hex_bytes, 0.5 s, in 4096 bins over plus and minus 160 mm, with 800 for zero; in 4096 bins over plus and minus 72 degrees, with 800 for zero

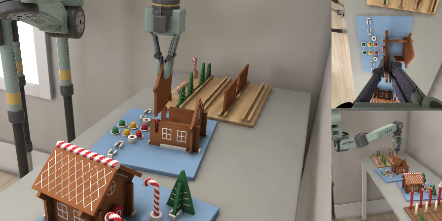R 5 276 873, 0 100 0, 96 0 -29, 7. Base. Camera 474, 1 40 91, 100 -3 0

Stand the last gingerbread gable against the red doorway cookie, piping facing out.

7FD7FE856800800800EF4800800800
